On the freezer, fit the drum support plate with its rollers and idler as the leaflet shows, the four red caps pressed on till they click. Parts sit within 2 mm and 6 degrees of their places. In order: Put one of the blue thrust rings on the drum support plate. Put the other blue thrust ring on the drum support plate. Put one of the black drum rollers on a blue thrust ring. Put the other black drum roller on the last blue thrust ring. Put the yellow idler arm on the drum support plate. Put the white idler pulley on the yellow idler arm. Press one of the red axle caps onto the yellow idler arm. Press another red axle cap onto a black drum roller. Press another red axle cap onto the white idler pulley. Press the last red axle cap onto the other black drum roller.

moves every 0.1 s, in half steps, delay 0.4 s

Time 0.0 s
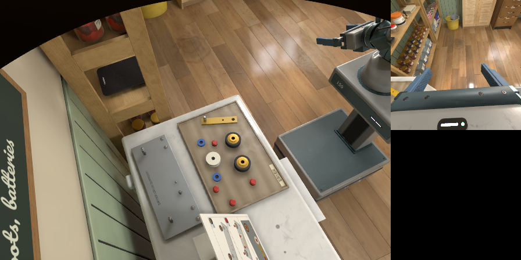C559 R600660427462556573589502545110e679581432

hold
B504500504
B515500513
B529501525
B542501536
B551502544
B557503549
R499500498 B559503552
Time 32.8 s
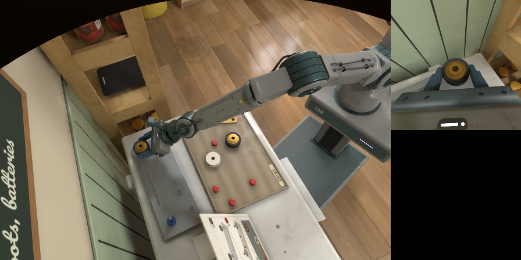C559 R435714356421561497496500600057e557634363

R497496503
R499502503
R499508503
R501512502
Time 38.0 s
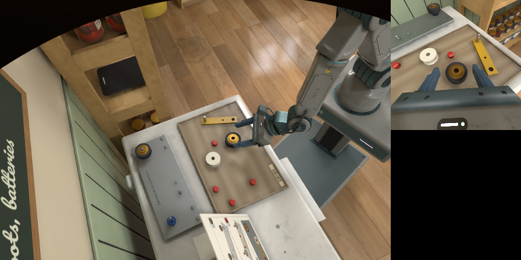C559 R520717366422561511514500599072e583597378

hold
R500504500
hold
R500500500500502500460
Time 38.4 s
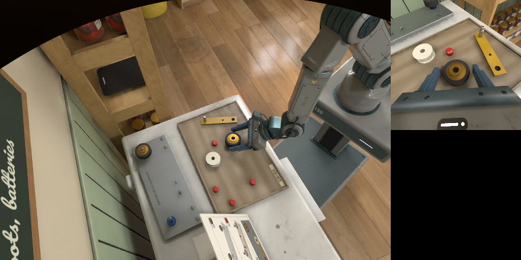C559 R517724366422562511514500599072e577602376

R500500500500502500460
R500500500500500500460
R500500500500498500490
R500500500500500500490
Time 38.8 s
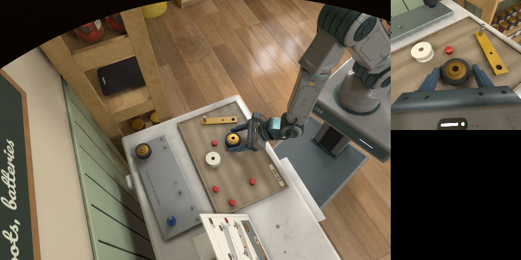C559 R517725366422561511514500599057e576603376

R500500500500500500490
hold
hold
hold
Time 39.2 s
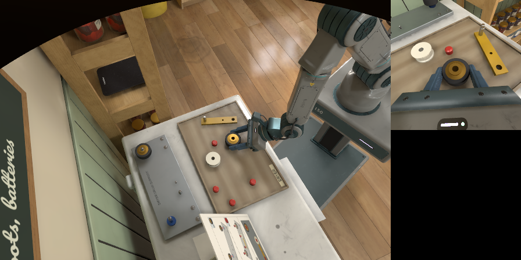C559 R517725366422561511514500599057e576603376

hold
R500484500
R498468496
R491454480500498500500
R479450459500494500500
R464456435500488500500
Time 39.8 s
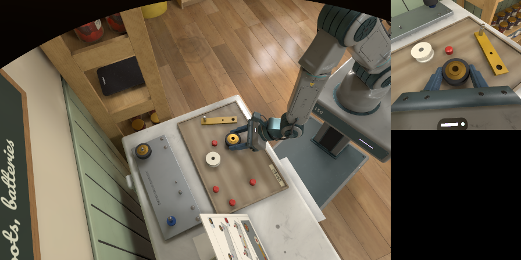C559 R517724366422561511514500599057e577603376

R454468418500482500500
R449480407500478500500
R448486405500476500500
R450490404500474500500
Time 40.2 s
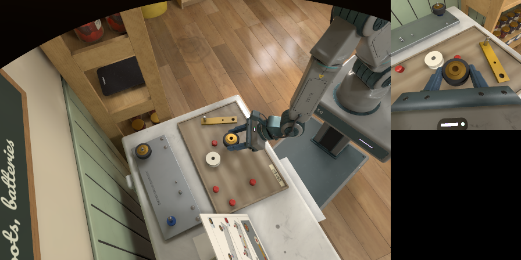C559 R513714358422562507509500600057e584597376

R450490404498472501500
R448490405498472501500
R449490407500472500500
R452490410500474500500
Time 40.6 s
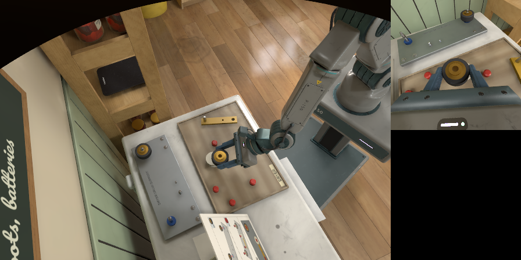C559 R503711340422562496494500600057e583599373

R455492415498478501500
R460492426498484501500
R468494440501488502500
R478494455501492502500
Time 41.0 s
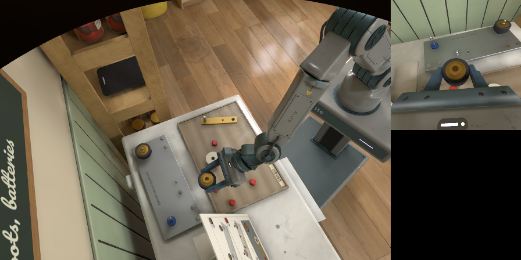C559 R492710319424562480474500597057e578604369

R485496472
R492498486
hold
hold
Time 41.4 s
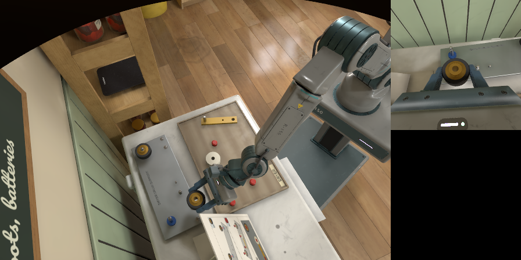C559 R484708304427562471463500593057e575610363

hold
hold
R487500495
R468500488
R449502479
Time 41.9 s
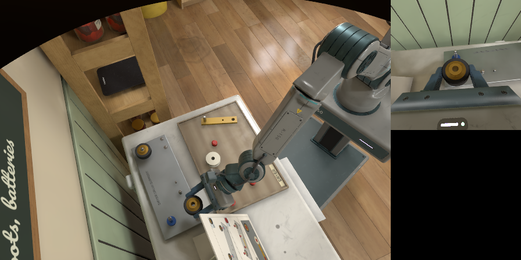C559 R482708301427561471463500593057e575612360

R436502476
R444504477
R453504479500498500500
R464504483
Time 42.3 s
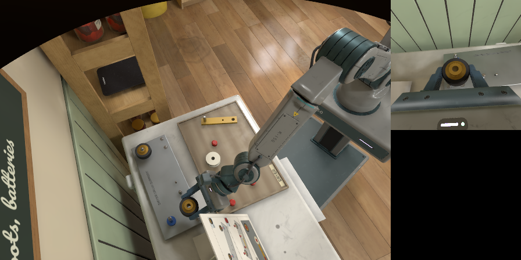C559 R477708300427562471463500593057e574614358

R477506484
R487512491e500526480
R495512498e487508506
R497510503e486500513
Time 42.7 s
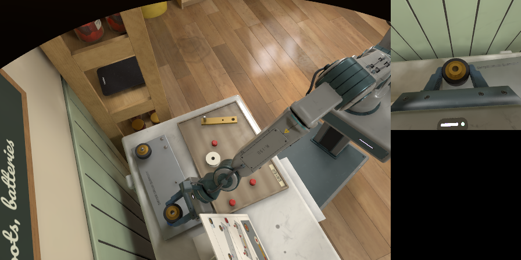C559 R465709295427562470462500593057e574624346

R501508502
R500508500
R498510501
R498510501
